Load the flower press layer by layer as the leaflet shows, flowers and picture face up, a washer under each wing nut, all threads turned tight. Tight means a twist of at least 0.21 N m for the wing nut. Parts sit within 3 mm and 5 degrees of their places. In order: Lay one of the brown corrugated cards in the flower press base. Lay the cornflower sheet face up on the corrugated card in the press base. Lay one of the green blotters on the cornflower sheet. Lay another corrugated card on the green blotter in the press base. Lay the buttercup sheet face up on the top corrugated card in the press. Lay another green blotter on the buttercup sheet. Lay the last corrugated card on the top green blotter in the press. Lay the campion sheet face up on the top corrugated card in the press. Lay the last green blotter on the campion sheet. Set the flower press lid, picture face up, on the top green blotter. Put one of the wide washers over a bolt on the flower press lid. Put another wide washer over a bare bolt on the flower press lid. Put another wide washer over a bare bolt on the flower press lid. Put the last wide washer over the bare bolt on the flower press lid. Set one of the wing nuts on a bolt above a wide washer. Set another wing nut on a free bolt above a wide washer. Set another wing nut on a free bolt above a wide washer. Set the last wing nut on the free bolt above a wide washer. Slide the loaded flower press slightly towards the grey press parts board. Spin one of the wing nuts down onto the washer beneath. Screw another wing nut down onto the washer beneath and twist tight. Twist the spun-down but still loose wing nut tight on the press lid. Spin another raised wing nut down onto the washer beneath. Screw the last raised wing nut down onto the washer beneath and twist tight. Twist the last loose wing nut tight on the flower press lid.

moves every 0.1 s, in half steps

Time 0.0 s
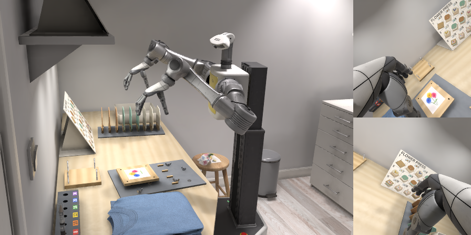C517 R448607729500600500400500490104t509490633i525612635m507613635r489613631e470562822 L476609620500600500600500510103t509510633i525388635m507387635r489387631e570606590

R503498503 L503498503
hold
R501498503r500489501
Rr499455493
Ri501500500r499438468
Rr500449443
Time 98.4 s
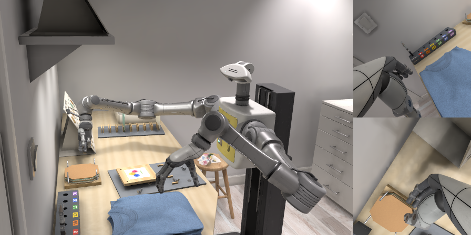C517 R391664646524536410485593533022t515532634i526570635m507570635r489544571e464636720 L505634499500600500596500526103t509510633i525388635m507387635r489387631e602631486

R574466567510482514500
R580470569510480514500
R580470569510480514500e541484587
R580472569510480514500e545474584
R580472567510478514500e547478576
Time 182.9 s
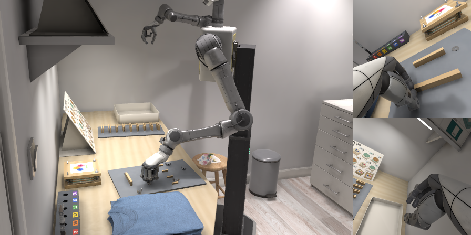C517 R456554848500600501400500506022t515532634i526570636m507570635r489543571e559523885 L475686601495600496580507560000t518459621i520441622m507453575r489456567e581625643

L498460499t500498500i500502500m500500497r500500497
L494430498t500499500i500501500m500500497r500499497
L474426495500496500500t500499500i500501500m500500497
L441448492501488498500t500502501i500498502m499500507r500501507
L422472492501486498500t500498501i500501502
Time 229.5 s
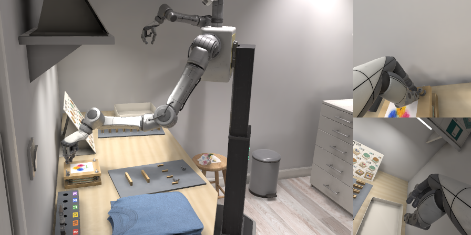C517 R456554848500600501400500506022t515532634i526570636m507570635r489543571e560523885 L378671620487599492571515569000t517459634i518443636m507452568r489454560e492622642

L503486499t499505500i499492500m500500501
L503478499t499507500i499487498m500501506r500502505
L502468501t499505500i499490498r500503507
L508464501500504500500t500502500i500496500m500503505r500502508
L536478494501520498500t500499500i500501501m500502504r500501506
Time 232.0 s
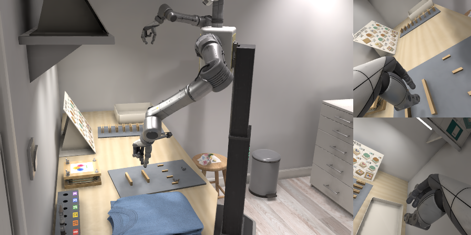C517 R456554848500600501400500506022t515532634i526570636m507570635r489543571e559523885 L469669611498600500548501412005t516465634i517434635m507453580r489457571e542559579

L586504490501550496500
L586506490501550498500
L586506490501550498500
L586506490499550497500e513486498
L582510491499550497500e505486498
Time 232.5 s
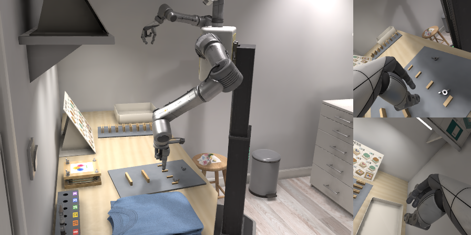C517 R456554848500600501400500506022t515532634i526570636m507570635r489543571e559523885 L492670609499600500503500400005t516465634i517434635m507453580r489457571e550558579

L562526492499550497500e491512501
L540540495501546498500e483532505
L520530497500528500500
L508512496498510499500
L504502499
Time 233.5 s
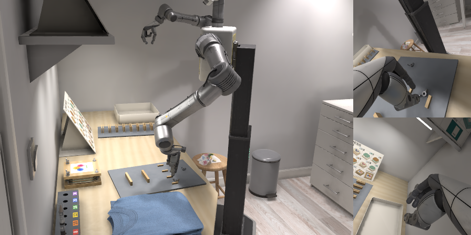C517 R456554848500600501400500506022t515532634i526570636m507570635r489543571e559523885 L502677608500600500472500404005t516465634i517434635m507453580r489457571e548563580

L500524500500482500500
L500526500500484500500
L500522500499488502500
L501518498
L502514501
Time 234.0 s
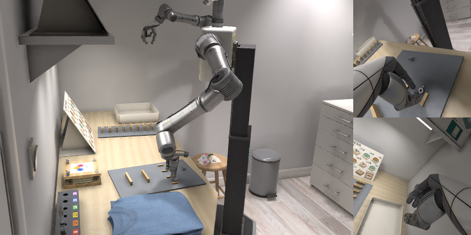C517 R456554848500600501400500506022t515532634i526570636m507570635r489543571e559523885 L501684608500600500484500401005t516465634i517434635m507453580r489457571e551569581

L501508503500500500500
hold
L503498499
hold
Lt500499500i500501500
L502500501t501496500i500505500
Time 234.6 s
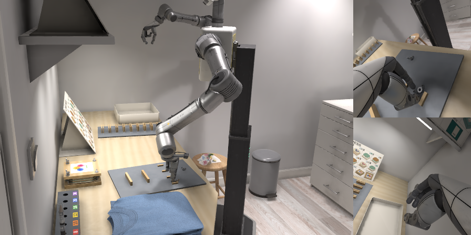C517 R456554848500600501400500506022t515532634i526570636m507570635r489543571e559523885 L501685608500600500484500401004t516464634i517434635m507453580r489457571e551570581

hold
L502500501t500496500i500505500
Lt501497500i501505500
Lt501497500i501505500
Lt501497501i501505500
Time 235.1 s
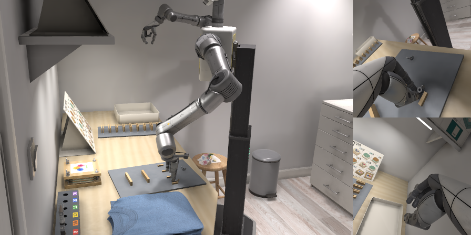C517 R456554848500600501400500506022t515532634i526570636m507570635r489543571e559523885 L501685608500600500484500401000t517459634i518442636m507453580r489457571e551570582

Lt500501500i500502499
Lt501495498i501506498m500500499r500500499
Lt501489495i502511495m500500496r500500497
Lt501485495i502513495
L502492501t501487495m500500497r500500497
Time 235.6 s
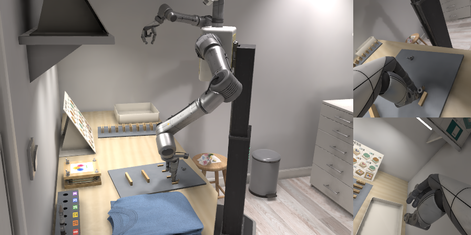C517 R456554848500600501400500506022t515532634i526570636m507570635r489543571e559523885 L501685608500600500484500401000t517457634i518444635m507453577r489457568e551570582

L502484501t501487495m500500497r500500497
L502478501t501487496i502513495m500500497r500500497
L498472499t501488496m500500497r500499497
L490452499500496500500t501488496m500500497r500499497
L473436497502492501500t501487496m500500497r500499497
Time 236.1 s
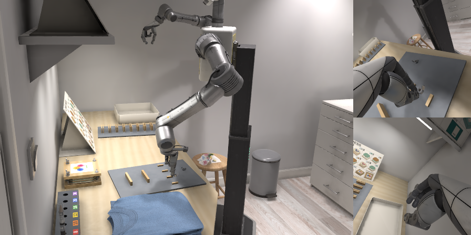C517 R456554848500600501400500506022t515532634i526570636m507570635r489543571e559523885 L500677608500600500485500401000t517457634i518444635m507453572r489456564e551563580

L444448495504486501500t501487496m500500497r500499497e473476493
L417470494504480501500t501487495m500500497
L403482493504476499500t501487495m500499497r500499499
L399486492504476499500t501488495r500499499
L400486490504476501500t501488495
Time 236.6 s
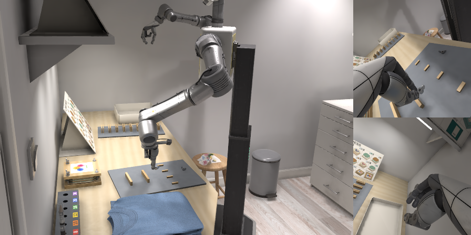C517 R455554848500600501400500506022t515532634i526570636m507570635r489543571e559523885 L478669606500600503503503400000t517457634i518443635m507452568r489454561e542564580

L403484491503476503500t501488496e453524507
L403484493503474503500t501487496e451522508
L401484492503474503500t501487496e452526510
L401484492503476503500t501487495e449528514
L403484493504476501500t501487495e448524515
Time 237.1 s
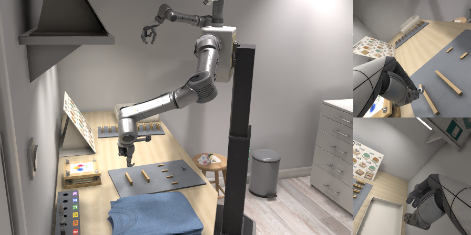C517 R456554848500600501400500506022t515532634i526570636m507570635r489543571e559523885 L450665604498600507526507404000t517457634i518444635m507452568r489454560e528572582

L401484492504476501500t501487495
L403486493503476503500t501487496
L402484491501474503500t501487496
L403486491501474503500t501487495
L415496493503476503500t501487495
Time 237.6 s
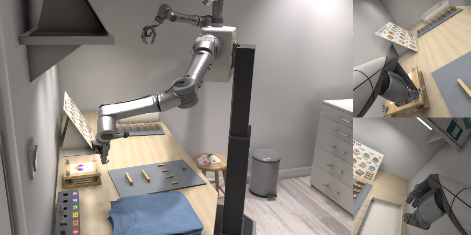C517 R456554848500600501400500506022t515532634i526570636m507570635r489543571e559523885 L420661601495599510550511414000t517457634i518444635m507452568r489454560e512579588

L432506495501478503500t501487495
L461508497499486502500t500487495
L487502500499494502500t500487496
Lt500487496
Lt500487495
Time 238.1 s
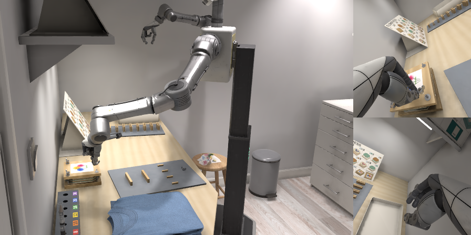C517 R456554848500600501400500506022t515532634i526570636m507570635r489543571e560523885 L412663601493599510557512419000t517457634i518444635m507452568r489454560e505583592

Lt500487495
Lt500487495
Lt500487495
Lt500487495
Lt500487495
Lt500487495
Lt500487496
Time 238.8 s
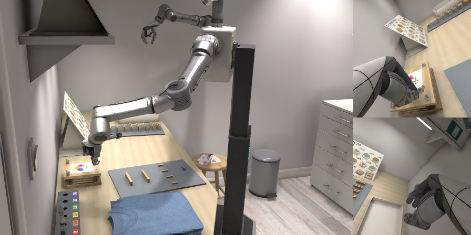C517 R456554848500600501400500506022t515532634i526570636m507570635r489543571e560523885 L412663601493599510557512419000t517457634i518444635m507452568r489454560e505583592

L504498501t500487496
Lt500487495
Lt500487495
L502506501t500487495
L504522501503500497500t500487495e483510513
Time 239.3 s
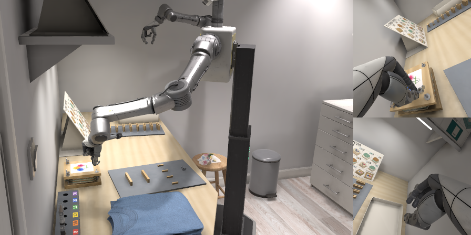C517 R456554848500600501400500506022t515532634i526570636m507570635r489543571e560523885 L412664601493599510557512419000t517457634i518444635m507452568r489454560e505583592

L502526501t500487495
L499518502t500487495
L499508502t500487495
Lt500487495
Lt500487496
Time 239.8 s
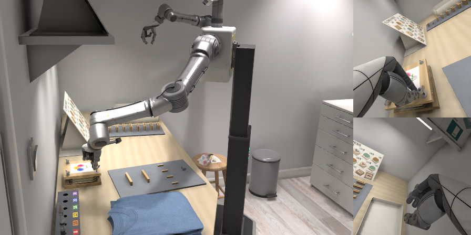C517 R455554848500600501400500506022t515532634i526570636m507570635r489543571e560523885 L412668601495599512557513419000t517457634i518444635m507452568r489454560e502586595

Lt500487496
Lt500487495
L502500501t500487495
L501502503500498500500t500487495
L501504503t500487495
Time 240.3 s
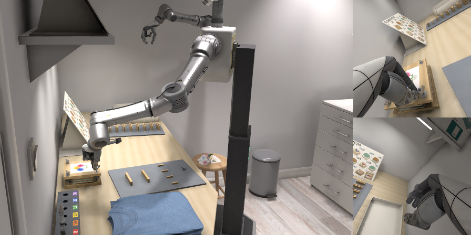C517 R455554848500600501400500506022t515532634i526570636m507570635r489543571e560523885 L412669601495599512558513419000t517457634i518444635m507452568r489454560e502586595

L502506501t500487495
L502508501t500487495
L504510501t500487496
Lt500488496
L503504503t500487496
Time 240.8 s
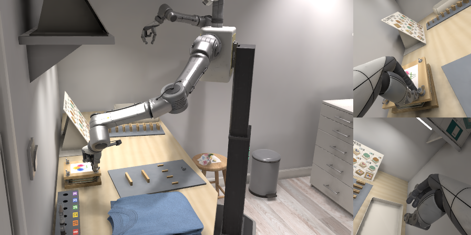C517 R456554848500600501400500506022t515532634i526570636m507570635r489543571e560523885 L412671601495599512558513420000t517457634i518444635m507452568r489454560e501587596

Lt500487495
Lt500487495
L502500501t500487495
Lt500487495
Lt500487495
L502498501t500493498i501507498
Lt500499500i500499500
L502496501t500501500
hold
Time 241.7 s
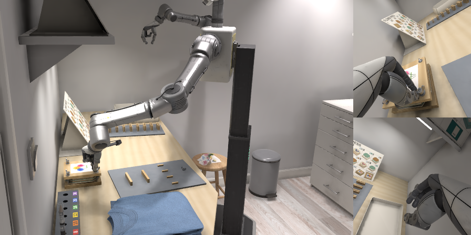C517 R456554848500600501400500506022t515532634i526570636m507570635r489543571e560523885 L412671601495599512558513420000t517459634i518442636m507452568r489454560e501587596

Lt500501500i500499500
L502496501
L502490501t499505500i499495500m500500501r500500501
L502482501t499507500i499492500m500500502r500502505
L504474501t499505500m500501508r500501506
L504464501t500502500m500501505r500501506
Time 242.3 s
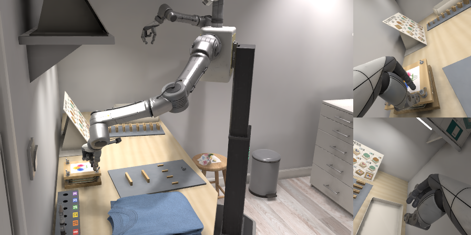C517 R456554848500600501400500506022t515532634i526570636m507570635r489543571e560523885 L412668601495599511558512420005t516465634i517435636m507452571r489455565e503585594

L524468511498508499500m500503505r500501506
L563486527497524501500m500501504
L592500535497534501500m500501504r500501503
L599504537497536501500e551480476
L599506539498536499500m500499502e546476478
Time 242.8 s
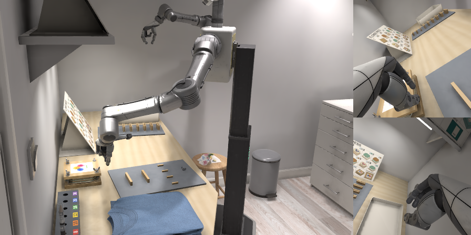C517 R456554848500600501400500506022t515532634i526570636m507570635r489543571e560523885 L428665607496599509539510409005t516466634i517433636m507455578r489457571e515579588

L600508540498536499500e543480481
L599506539498538499500e542480483
L599506539498538499500m500499501e539478486
L599506539498536499500
L600506540498536499500
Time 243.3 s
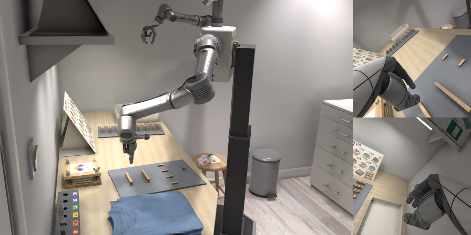C517 R455554848500600501400500506022t515532634i526570636m507570635r489543571e559523885 L455667618498600507506507400006t516466634i517433636m507453580r489457571e527572583

L600506540498538499500
L599506539498538499500
L599506539497536501500
L599506539497536501500e518474491
L599506537496536499500
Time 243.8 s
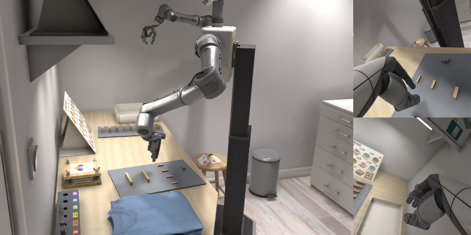C517 R456554848500600501400500506022t515532634i526570636m507570635r489543571e559523885 L482669629499600504472504404006t516466634i517433636m507453580r489457571e535566580

L599506537496536499500
L597504539498536499500
L599506539498536499500
L586518533498536499500
L565538525497536501500
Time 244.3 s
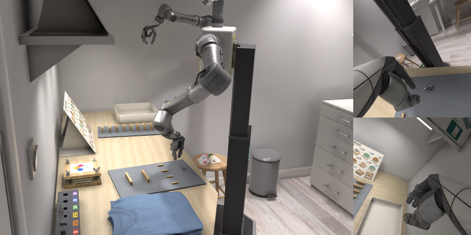C517 R456554848500600501400500506022t515532634i526570636m507570635r489543571e559523885 L507672639500600501441501419006t516466634i517433636m507453580r489457571e540564579

L539540516497528501500
L516520508
L504504501
hold
hold
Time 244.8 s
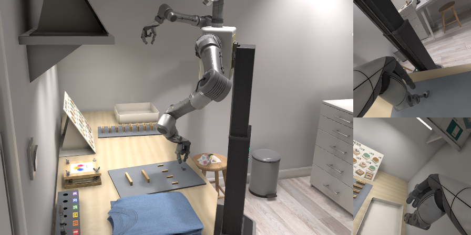C517 R456554848500600501400500506022t515532634i526570636m507570635r489543571e559523885 L512677641500600500431500427006t516466634i517433636m507453580r489457571e540570581

L501512498500502500500
L499526497
L498528499500502500500
L500522500500502500500
L501518498
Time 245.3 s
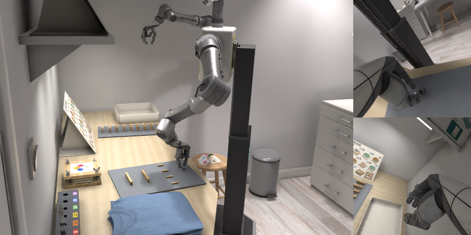C517 R456554848500600501400500506022t515532634i526570636m507570635r489543571e559523885 L512683641500600500430500428006t516466634i517433636m507453580r489457571e540575583

L501514498
L502508501
hold
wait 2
Lt500497500i500504500
L503502499t501496500i501506500
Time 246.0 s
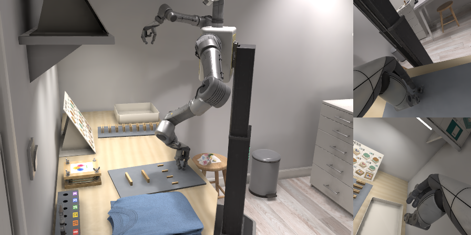C517 R456554848500600501400500506022t515532634i526570636m507570635r489543571e559523885 L512685641500600500430500428005t516465634i517434636m507453580r489457571e540577583

Lt501496500i501506500
Lt501496500i501506500
L500498500i500506500
Lt500497500
Lt500496500
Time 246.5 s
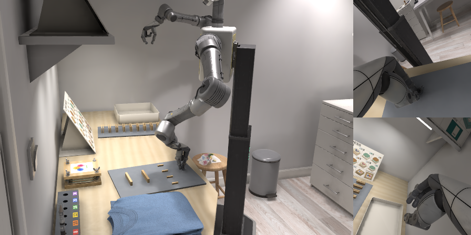C517 R456554848500600501400500506022t515532634i526570636m507570635r489543571e559523885 L512685641500600500430500428000t517460634i518442636m507453580r489457571e540577583

Lt500497499i501505498
Lt501493497i502510496m500500497r500499498
Lt501487495i503515494r500500497
L502492501t501486495m500500496r500500497
L502484501t501487495m500500497r500500497
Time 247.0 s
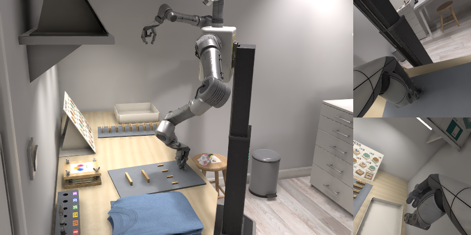C517 R456554848500600501400500506022t515532634i526570636m507570635r489543571e559523885 L512684641500600500430500428000t517459634i519445635m507453577r489457568e540576583

L503478499t501487496m500500497r500500497
L501474498t501487496m500500497r500500497
L490454499500498500500t501488496m500500497r500499497
L475438498500492500500t501487496m500500497r500499497
L446450496503484499500
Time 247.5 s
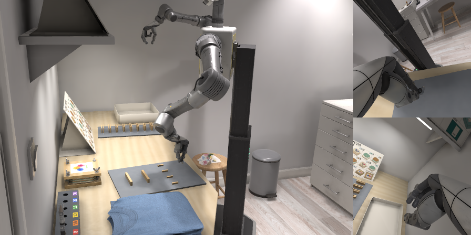C517 R456554848500600501400500506022t515532634i526570636m507570635r489543571e559523885 L509674640500600500432500427000t517458634i519445635m507453572r489455563e538567580

L420472493503476499500t502487496m500500497r500499497
L406484490503472499500
L402486491504472499500
L403488491504472499500t502488495m500499498r500499499
L403488491504470501500
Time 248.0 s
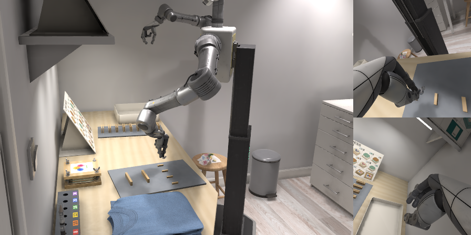C517 R455554848500600501400500506022t515532634i526570636m507570635r489543571e559523885 L484669638501600503452503412000t517458634i519444636m507452568r489454560e529569581

L403488491504470501500
L403488491502472501500
L403488491502472501500
L403488491504472501500
L403488491504470501500
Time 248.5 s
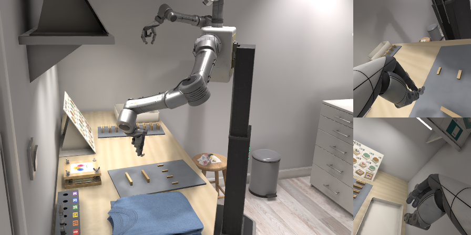C517 R456554848500600501400500506022t515532634i526570636m507570635r489543571e559523885 L459666636500600506475506403000t517458634i519445635m507452567r489454560e520576585

L403488491502470501500
L403486491502472501500
L403486491502472501500
L403488491502472501500
L403488491502470501500
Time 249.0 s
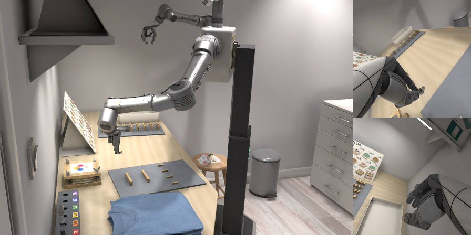C517 R456554848500600501400500506022t515532634i526570636m507570635r489543571e559523885 L429663633499600510505510401000t517458634i519445635m507452567r489454560e507583592

L403488491502470501500
L406490490501472503500
L418500492501472503500
L434510496501472503500
L461508497499482502500t504487496
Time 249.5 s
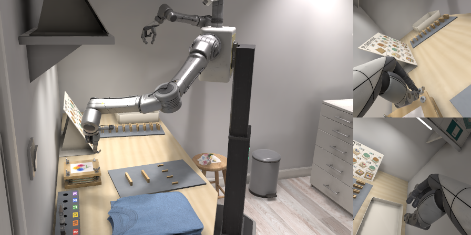C517 R455554848500600501400500506022t515532634i526570636m507570635r489543571e560523885 L405662631497599512532512406000t517458634i519445635m507452567r489454560e494588600

L488502498499494502500
Lt504487496
L504500499t504487496
Lt504487495
Lt504487495
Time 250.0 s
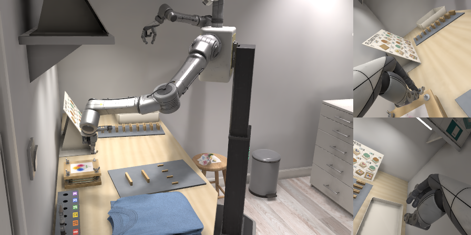C517 R456554848500600501400500506022t515532634i526570636m507570635r489543571e560523885 L403663631496599512534512407000t517458634i519444636m507452567r489454560e493589601

L502502501497498501500t504487495e496494499
L503516499495486502500t504487496
L501526498492476504500t504487496
L501524503495482502500t505487496
L501512504t505487495
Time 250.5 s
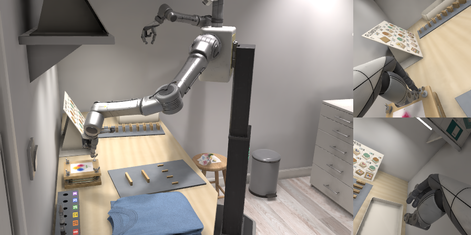C517 R456554848500600501400500506022t515532634i526570636m507570635r489543571e560523885 L403668631494600507545509411000t517458634i519444636m507452567r489454560e496589600

Lt505487495
L500500500t505487495
Lt505487496
Lt505487496
Lt505487495
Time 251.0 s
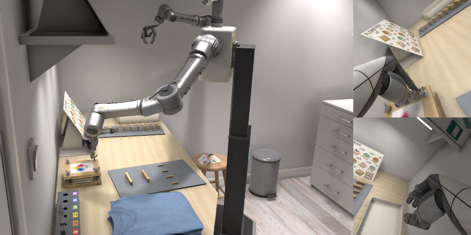C517 R455554848500600501400500506022t515532634i526570636m507570635r489543571e560523885 L402669631493600507545509411000t517458634i519444636m507452567r489454560e496590600

L504500501t505487495
L501504503502498501500t505487495
L501506503t506487495
L502506501500500500500t506487495i501513495
L502506501t506487496
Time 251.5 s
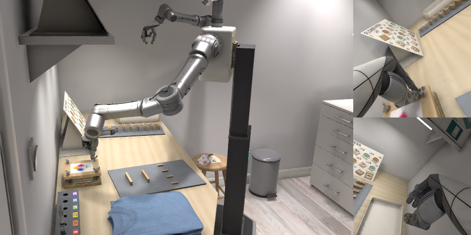C517 R456554848500600501400500506022t515532634i526570636m507570635r489543571e560523885 L402670631493599508546510412000t517457633i519444636m507452567r489454560e496591601

L502506501t506488496
Lt506488496
Lt506487495
Lt506487495
Lt506487495
Lt505490497i501510497
Lt501497499i500503499
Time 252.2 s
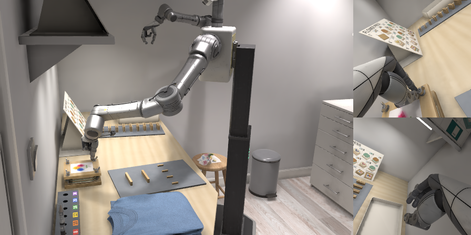C517 R456554848500600501400500506022t515532634i526570636m507570635r489543571e560523885 L402671631493599508545510411000t517458634i518444636m507452567r489454560e496592602

Lt500501500i500499500
L502498501
Li500499500
L502496501t500501500i500499500
L502492501t500502500i500497500
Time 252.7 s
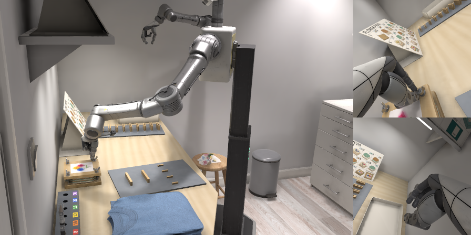C517 R456554848500600501400500506022t515532634i526570636m507570635r489543571e560523885 L402671631493599507545510411000t517461634i518442636m507452567r489454560e496591602

L502486501t499507500i499492500m500501503r500501503
L504478499t499506500m500501505r500501506
L504470501t500503500m500503506r500501506
L500462494502498501500i499498500m500501507r500501506
L492464463506486500500t500499500m500499505r500501505
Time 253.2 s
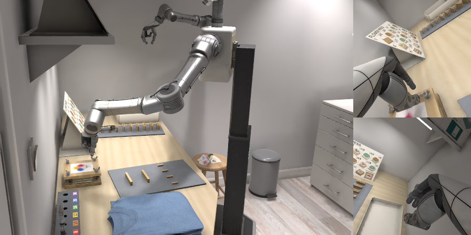C517 R456554848500600501400500506022t515532634i526570636m507570635r489543571e560523885 L402663630493599508547511412005t516466634i517434636m507454576r489456568e497588599

L486474431511476498500m500499504r500501504
L484480418512470496500
L485482423511472498500m500500502
L492488451507482498500
L498494482m500500501
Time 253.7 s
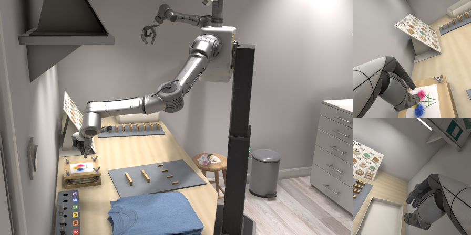C517 R456554848500600501400500506022t515532634i526570636m507570635r489543571e560523885 L398660613493598516565517426005t516465634i517434636m507453579r489456571e497586597

hold
L501498503499500502500
hold
L504498501
Li500499500
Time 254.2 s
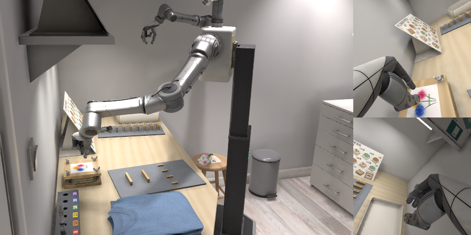C517 R456554848500600501400500506022t515532634i526570636m507570635r489543571e560523885 L398659613492598516565517426005t516465634i517434636m507453580r489456571e498586598

Lt501493500i499489501m499500506r500501502
Lt505470495i498457498m498488535r500501517
Lt510447481i506433485m495442555r497473551
Lt512443470i508433472m497395529r493417549
Lt509461474i509461477m500399490r493396515
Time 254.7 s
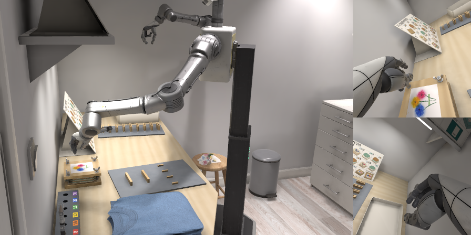C517 R456554848500600501400500506022t515532634i526570636m507570635r489543571e560523885 L398659613492598516565517426028t527408613i522358617m502369634r484400631e498586598

Li508483487r496424484
Lt501497498i505493493m502488491r499467481
Li499508507m500510508r499490491
Lt497514502i491540526m499552523r500521513
Lt496531494i490576528m500596500r504578516
